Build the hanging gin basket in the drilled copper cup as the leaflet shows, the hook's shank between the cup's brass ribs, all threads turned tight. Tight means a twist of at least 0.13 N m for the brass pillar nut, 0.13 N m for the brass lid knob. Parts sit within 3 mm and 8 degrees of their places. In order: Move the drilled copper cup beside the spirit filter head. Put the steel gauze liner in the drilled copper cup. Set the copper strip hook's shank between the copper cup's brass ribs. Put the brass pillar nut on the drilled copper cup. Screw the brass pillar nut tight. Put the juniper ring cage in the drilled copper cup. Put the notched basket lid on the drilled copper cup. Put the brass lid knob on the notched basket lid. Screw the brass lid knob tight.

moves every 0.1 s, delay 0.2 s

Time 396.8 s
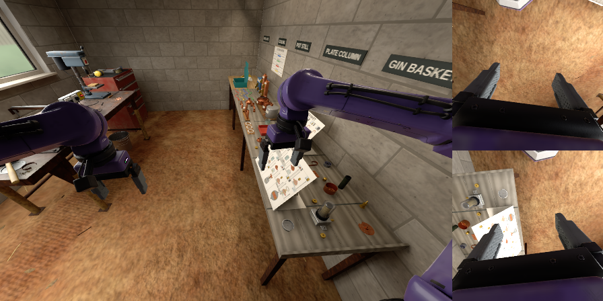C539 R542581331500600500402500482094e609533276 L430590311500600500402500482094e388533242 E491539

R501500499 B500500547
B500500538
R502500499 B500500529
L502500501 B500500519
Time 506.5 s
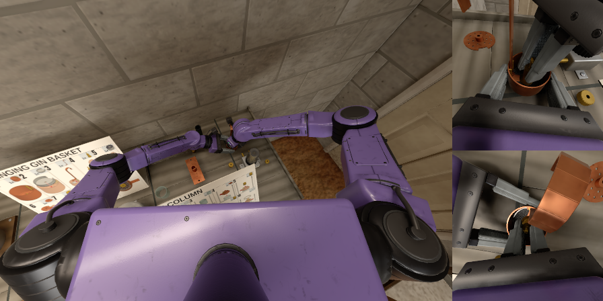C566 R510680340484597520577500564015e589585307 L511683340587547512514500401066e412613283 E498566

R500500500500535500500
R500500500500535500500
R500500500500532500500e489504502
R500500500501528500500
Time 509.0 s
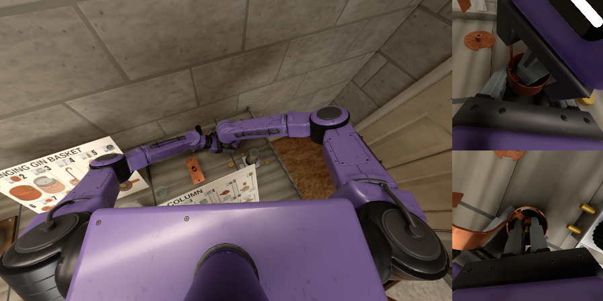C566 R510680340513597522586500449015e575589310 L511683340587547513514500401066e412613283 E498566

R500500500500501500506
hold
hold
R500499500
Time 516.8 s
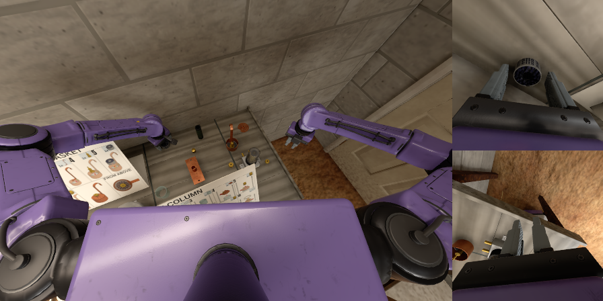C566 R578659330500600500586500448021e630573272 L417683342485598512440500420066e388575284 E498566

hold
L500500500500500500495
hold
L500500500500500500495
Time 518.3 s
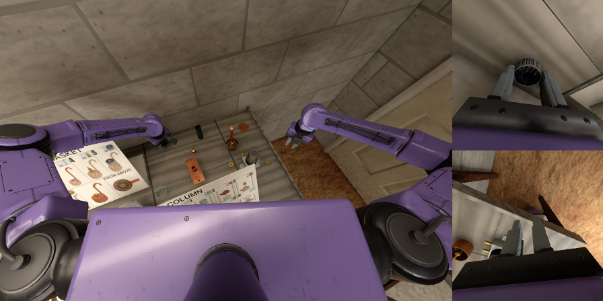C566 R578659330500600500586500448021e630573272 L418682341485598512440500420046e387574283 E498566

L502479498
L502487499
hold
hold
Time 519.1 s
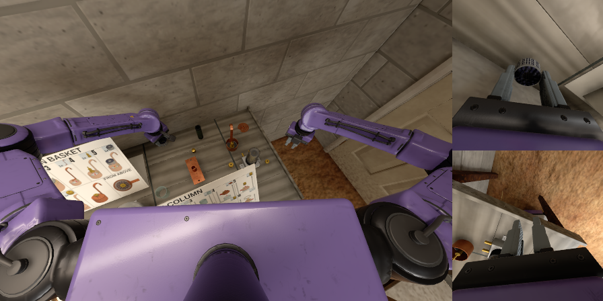C566 R578659330500600500586500448021e630573272 L419673341485598512440500420046e385570281 E498566

L535458496499509500500e500484500
L550453495499512500500
L560455493499515500500
L568464492499517500500
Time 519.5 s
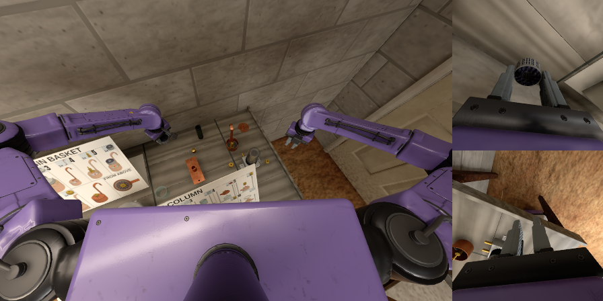C566 R578659330500600500586500448021e630573272 L425664340486598513436501423046e385567280 E498566

L574474492499518499500e530487529
L578485492499519499500e536493533
L580493491499519499500e541498534
L581498491500519499500e548502535
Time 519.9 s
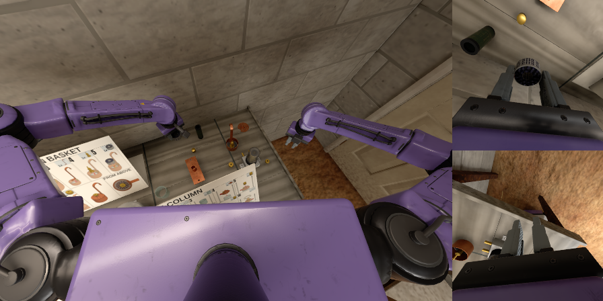C566 R578659330500600500586500448021e630573272 L445652339488598514424500435046e390561286 E498566

L581500491500520499500e549504532
L581500491500520500500e553505530
L581502491500520500500e556507527
L581506491501520500500e560511524
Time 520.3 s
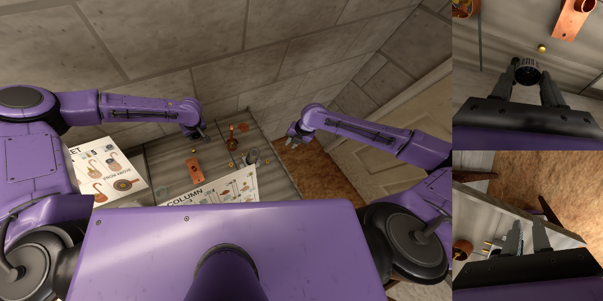C566 R578659330500600500586500448021e630573272 L470652336491598516412500452046e403561297 E498566

L580511491501519499500e562516520
Re500500500 L576519494501519499500e561521515
L569525496501517499500e558526510
L552527501501513499500e544526505
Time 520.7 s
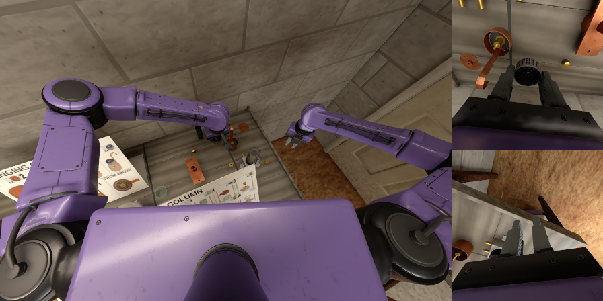C566 R578659330500600500586500448021e630573272 L494654334494598517404499471046e421564305 E498566

L533524506501508499500
L516516507501504499500
hold
hold
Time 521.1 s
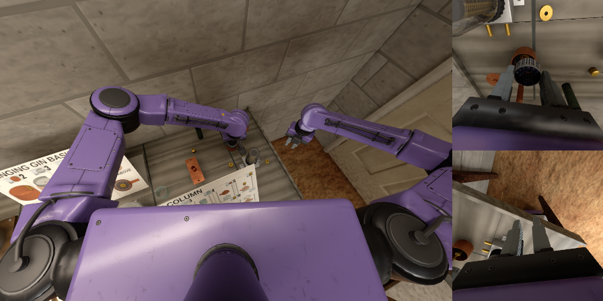C566 R578659330500600500586500448021e630573272 L510662334497598518401500484046e436571307 E498566

hold
hold
L499501504
L499502509500499500500
L498504514
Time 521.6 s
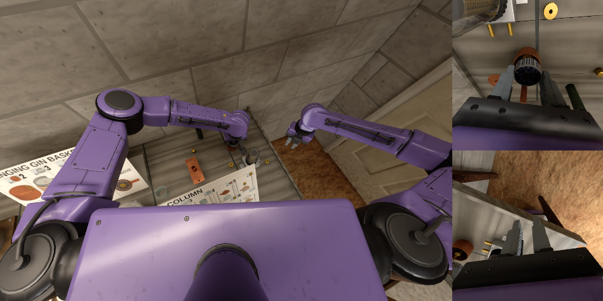C566 R578659330500600500586500448021e630573272 L511663335497598519401500485046e438573308 E498566

L497507516500498500500
L498512514
L498518508e505514499
L500522503e505516498
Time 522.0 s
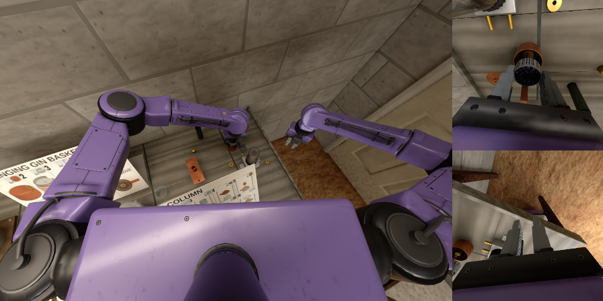C566 R578659330500600500586500448021e630573272 L510664339497598519401500484046e439574307 E498566

L500523501501500500500e505515498
L500521500e505513498
L499518500e504512498
L500514500
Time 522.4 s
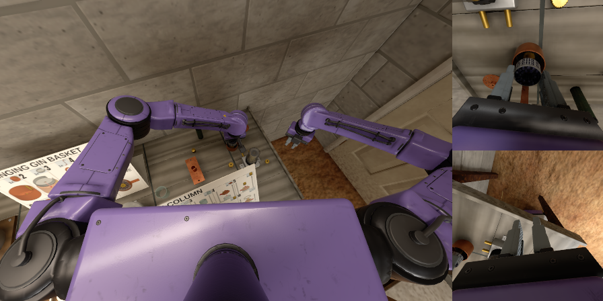C566 R578659330500600500586500448021e630573272 L510671341497598519401500483046e441578307 E498566

L500510500
hold
hold
hold
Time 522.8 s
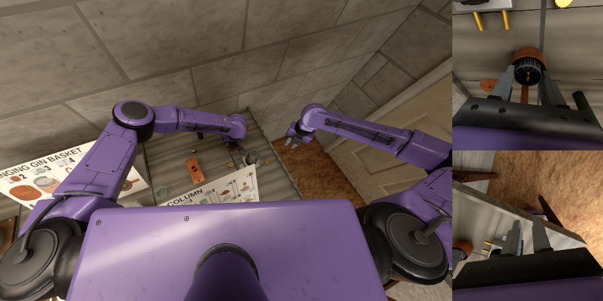C566 R578659330500600500586500448021e630573272 L510675341497598519401500483046e442581306 E498566

hold
L500500500500500500510
L500500500500500500508
hold
hold
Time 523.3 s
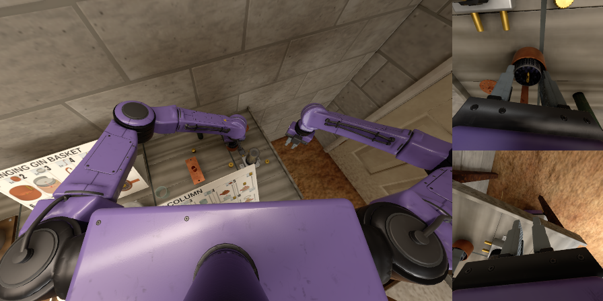C566 R578659330500600500586500448021e630573272 L510676341497598519401500483048e442582306 E498566

L499499500
L499497500
L499493499
L500486498
L501480496
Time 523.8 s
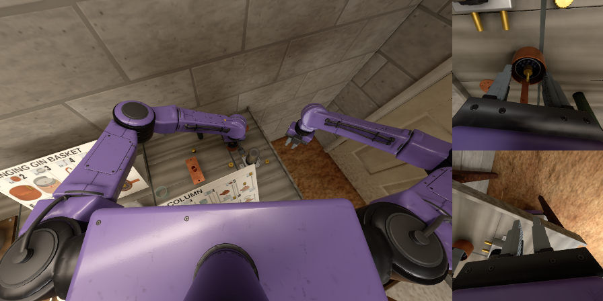C566 R578659330500600500586500448021e630573272 L510675341497598519401500483054e442582306 E498566

L501477493
L501479492
L501485493
Le496498500
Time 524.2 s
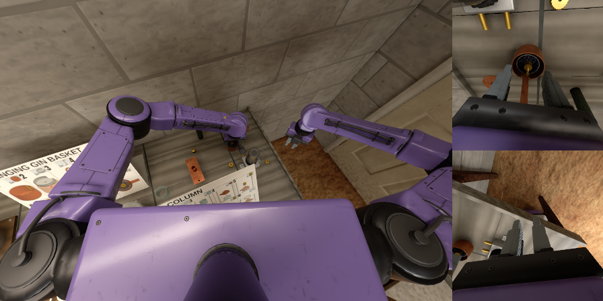C566 R578659330500600500586500448021e630573272 L510670339497598519401500483054e441578307 E498566

hold
hold
hold
hold
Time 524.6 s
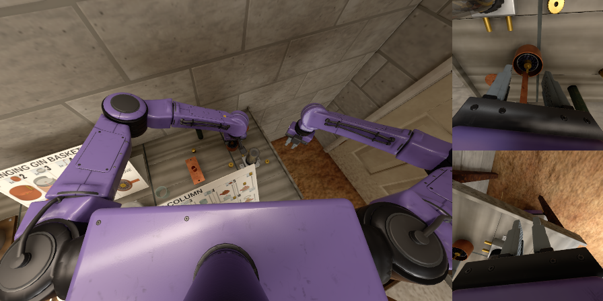C566 R578659330500600500586500448021e630573272 L510667338497598519401500483054e439576307 E498566

R498494502500501500513 L497493499499501500500
R493489506500502501500 L492485498498502500500
R480490517499506502500 L477475494494506500500
R466496529498510503500 L459469491491511500500e455479497
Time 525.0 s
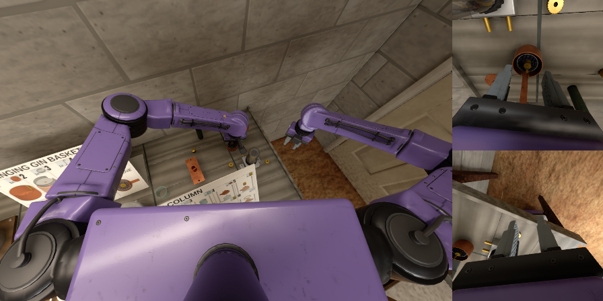C566 R578659330500600500585500448034e630573272 L510666338497598519401500483054e439576307 E498566

R454505539497514504500 L444468486488514500500e438480491
R447511545497516505500e462513553 L434468485488514500500e431482485
R444514547497517505500e456513553 L429470484490512500500e430482478
R443516547497517505500e452516549 L428470484491510500500e431482473
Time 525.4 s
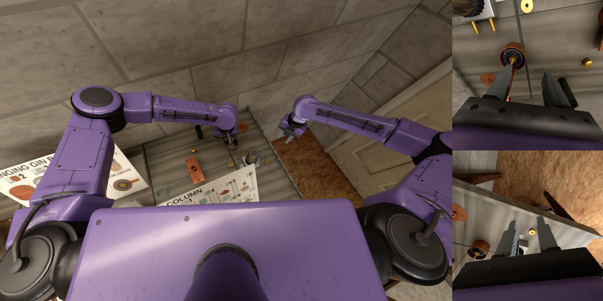C566 R568658338497600498580501439034e625573280 L499657335499599511400499494054e428570307 E498566

R443516547497517505500e447517546 L427470483494507500500e433483466
R443516547496517505500 L427470484495505500500e435484461
R443517547496517505500 L426471484e439486456
R444518547496516505500 L426471485497502500500e443488451
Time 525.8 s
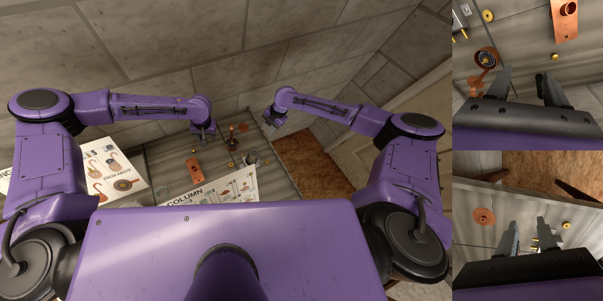C566 R552663352492599494568502426034e611578296 L477648330500600503400500504054e407565299 E498566

R447521544497515504500 L427473485e446492446
R452525538497514504500 L432478485e453496446
R463526527498511503500 L447490488e466501457
R476525515 L464502492
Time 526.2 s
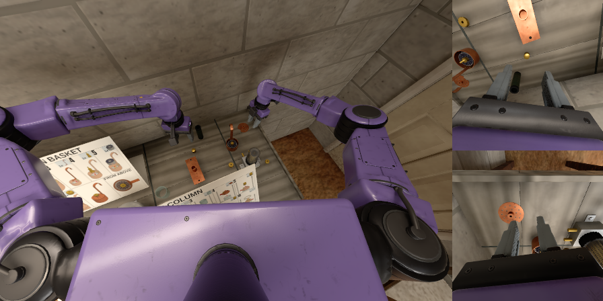C566 R535668366486599491554500416034e592584307 L455639326501600501400501506054e389561284 E498566

R488518507 L481508495
hold
hold
R501502500
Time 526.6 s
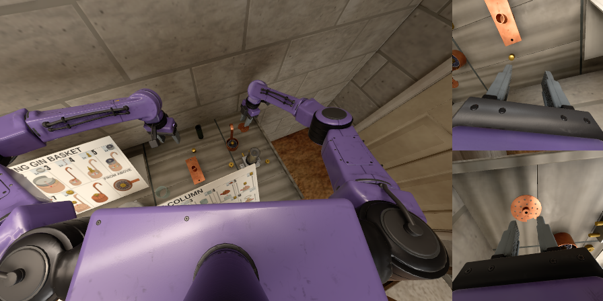C566 R527675372483598490548499412034e577590310 L444639323501600500400501507054e380561273 E498566

hold
hold
R500505500
R500511500500501500500
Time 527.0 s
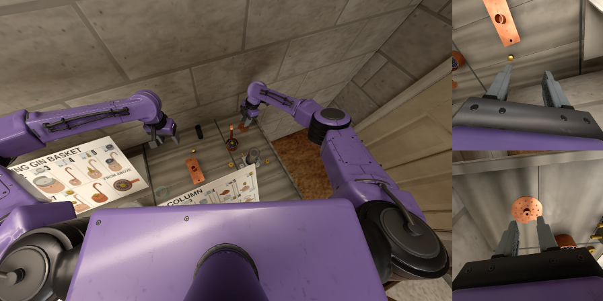C566 R527675372483598491548500412034e576590310 L443639323500600500400500507054e380562273 E498566

R500517499
R499521499
R498521499500501500500
R497519498
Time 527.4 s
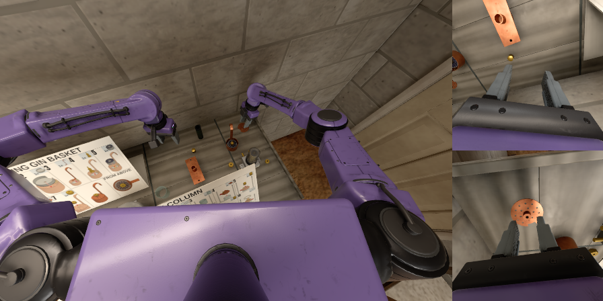C566 R527679372483598491547500412034e574591309 L443639323500600500400500507054e379562273 E498566

R498515499
R498510499
hold
hold
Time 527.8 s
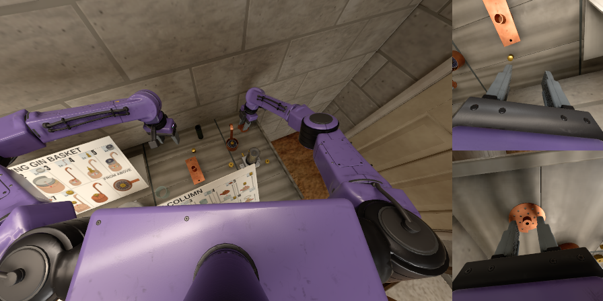C566 R526684371483598491547500411034e570594308 L443639323500600500400500507054e380562273 E498566

R500501500
hold
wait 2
R500500500500500500466
hold
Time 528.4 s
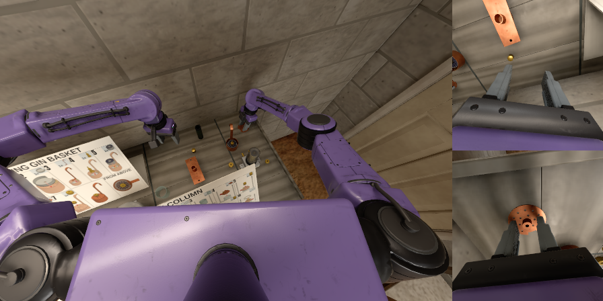C566 R526685371483598491546500411034e569595308 L443639323500600500400500507054e380562273 E498566

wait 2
R500499500
R500496500
R501492500
R502484500
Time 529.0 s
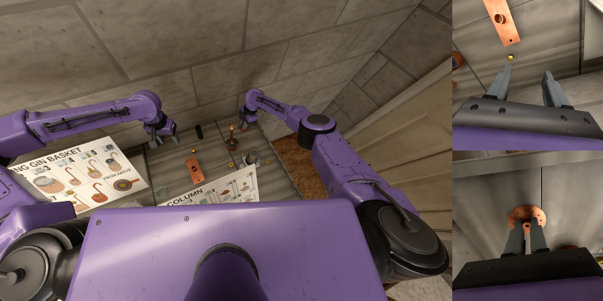C566 R526686371483598491546500411015e569595308 L443639323500600500400500507054e380562273 E498566

R502477500
R503474501
R503475501
R503483501
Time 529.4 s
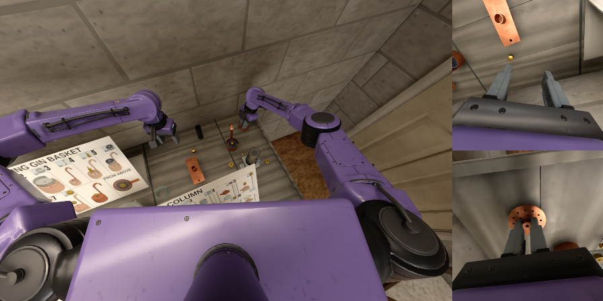C566 R526682371483598491546500411015e572593309 L443639323500600500400500507054e380562273 E498566

hold
hold
hold
hold
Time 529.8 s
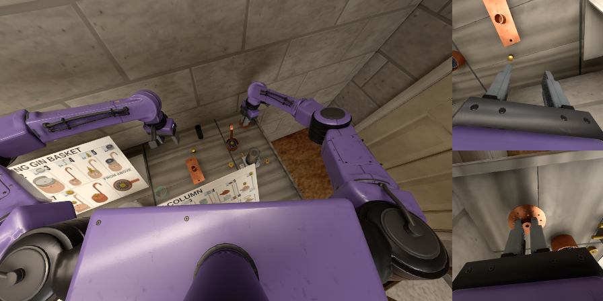C566 R527676372483598491546500411015e576589310 L443639323500600500400500507054e380562273 E498566

R500491500500502499500
R500481500500504499500e510492500
R500462500500512498500e519479502
R500445499500520497500e524470503
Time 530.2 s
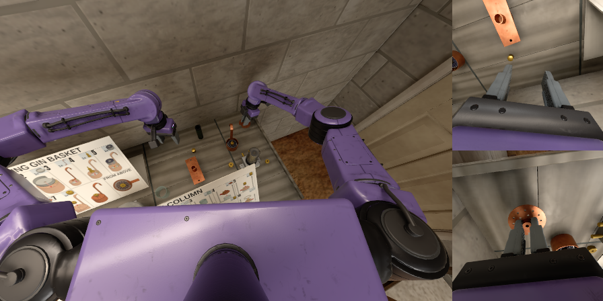C566 R527675372483598491546500411015e576589310 L443639323500600500400500507054e380562273 E498566

R499433497500529496500e528460502
R497431491499536495500e527457500
R492441479499544495500
R487455467499549495500
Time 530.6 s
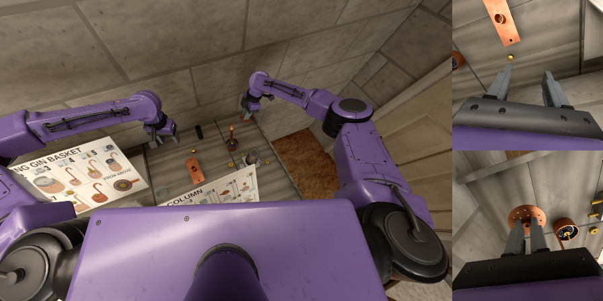C566 R527659371485599495526499404015e582582310 L443639323500600500400500507054e379562273 E498566

R482473455500552495500e518464495
R479486447500553496500
R477495442501554497500
R477499440502554499500e500471498 L500500500
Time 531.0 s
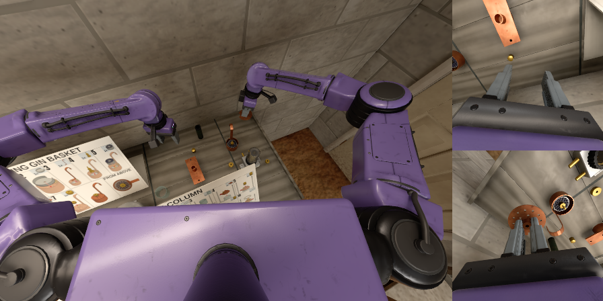C566 R523645362489599502477499403015e590568309 L443639323500600500400500507054e380562273 E498566

R477502441502554500500e494474500
R477506443503554501500e488478502
R481516451504555502500e480484505
R485528461505555503500e473494508
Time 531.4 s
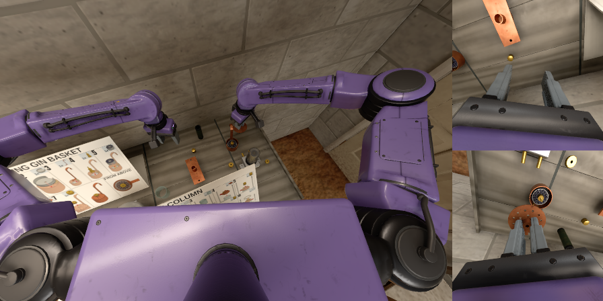C566 R516645345494599509428502430015e591560309 L443640323500600500400500507054e380562273 E498566

R490543478505552504500e471508510
R494553492505546504500e474520510
R497550504504533503500
R499539509503521502500
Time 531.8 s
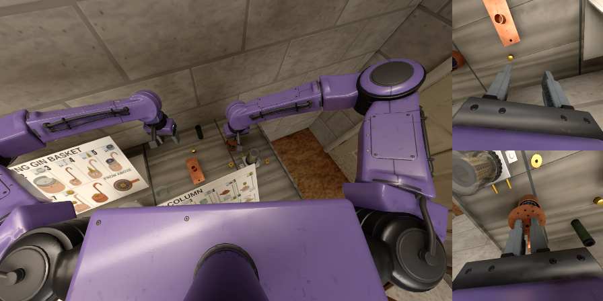C565 R512654333499599516402503479015e584556311 L443639323500600500400500507054e380562273 E498566

R499523509
hold
hold
hold
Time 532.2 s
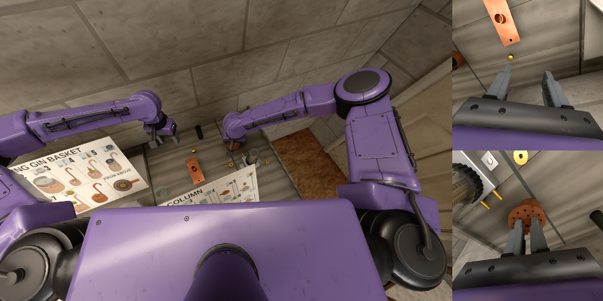C566 R511666335501598519400501503015e578563312 L443639323500600500400500507054e380562273 E498566

hold
R500500503
R499500506
R498501511500501501500
R498502514
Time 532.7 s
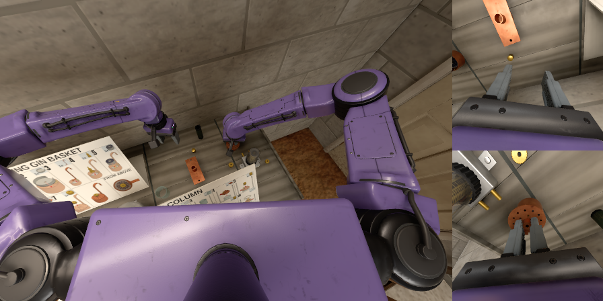C566 R511666336501598519400501504015e578564313 L443639323500600500400500507054e380562273 E498566

R498506514
R498510512
R499514507
R500516504e495515501
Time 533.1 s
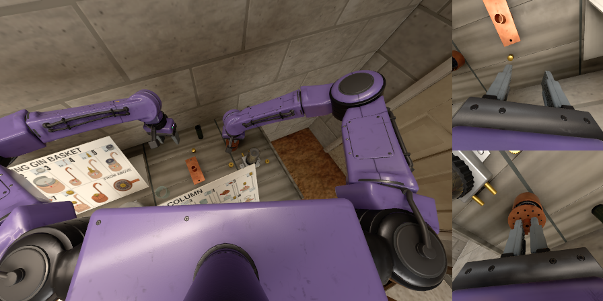C566 R510668340501598519400500504015e576565313 L443639323500600500400500507054e380562273 E498566

R500517501
R500516500
R500513500
R500509500
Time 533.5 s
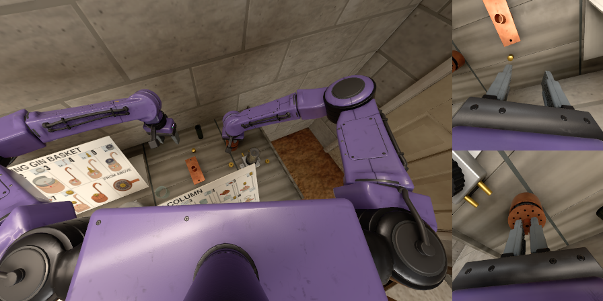C566 R510672341501598519400500505015e575569313 L443639323500600500400500507054e380562273 E498566

hold
hold
hold
R500500500
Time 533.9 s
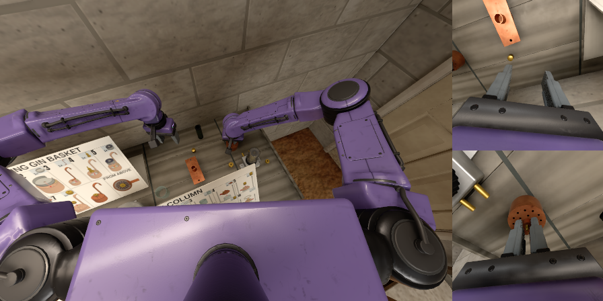C566 R510675341501598519400500505015e574570313 L443639323500600500400500507054e380562273 E498566

hold
hold
R500500500500501500510
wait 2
R500500500500500500500
R500498500
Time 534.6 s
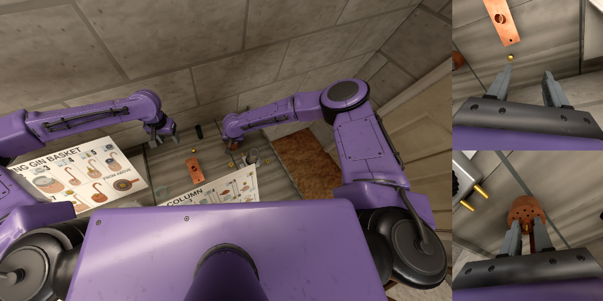C566 R510675341501598519400500505025e574570313 L443639323500600500400500507054e380562273 E498566

R500496500
R500490499
R501483497
R501478494
R502477492e510484498
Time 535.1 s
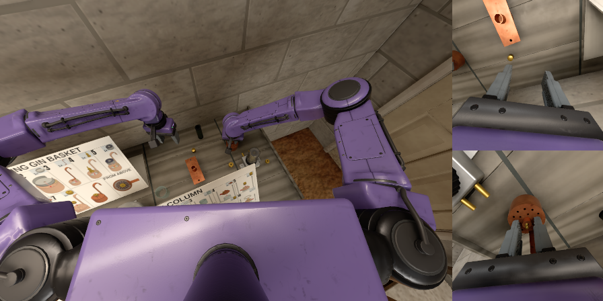C566 R510673341501598519400500505025e574569313 L443639323500600500400500507054e380562273 E498566

R501482492e509489498
R501489495
hold
hold
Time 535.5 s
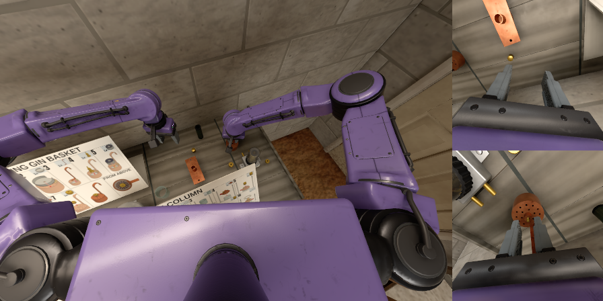C566 R510666339501598520400500505025e577564313 L443639323500600500400500507054e380561273 E498566

hold
R502493501499496499514
R506488503499490498500
R514484508497477496500
R522486512495464494500e524499494
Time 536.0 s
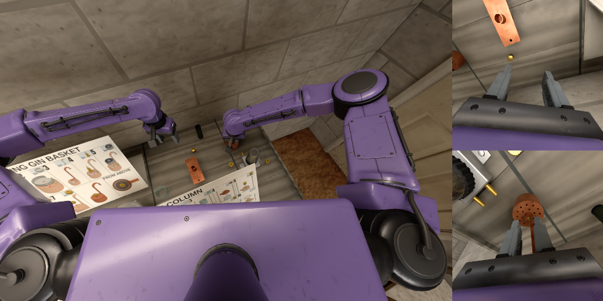C566 R511665339501598519400500505033e577564313 L443638323500600500400500507054e380561273 E498566

R528491516493453493500
R532495518493448493500
R536498518493446494500e528508491
R539500516493446495500e529511490
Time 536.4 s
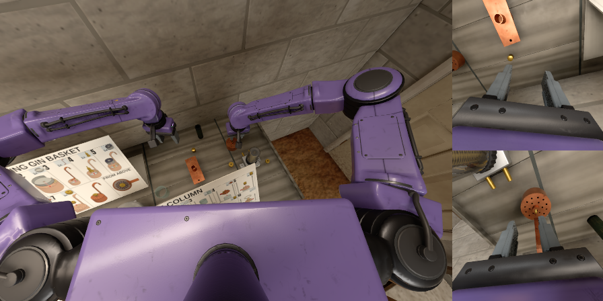C566 R516661342501599516403505475039e583562312 L443638323500600500400500507054e380561273 E498566

R544500514493446495500e531513488 L500500500
R549500511493447496500
R554501502494450497500
R557500491494455498500
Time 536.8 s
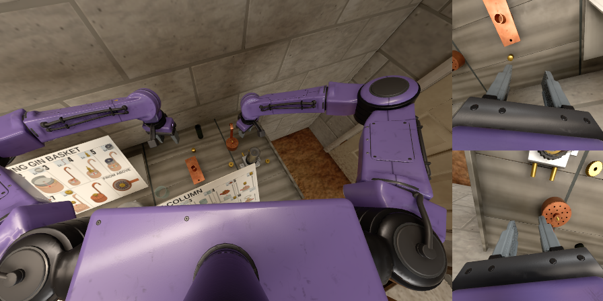C566 R527660347500600508432506427039e592565309 L443638323500600500400500507054e380561273 E498566

R554501472496465499500e547503470
R548503456497475500500
R538508442498485500500
R530515436
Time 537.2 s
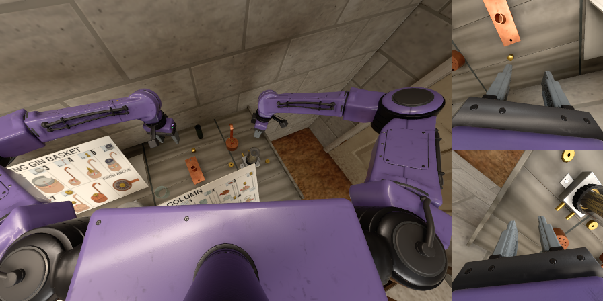C566 R543661346500600502475502403039e604567302 L443639323500600500400500507054e380561273 E498566

R520524436e529510470
R514531443
R508532458499499500500
R504528474
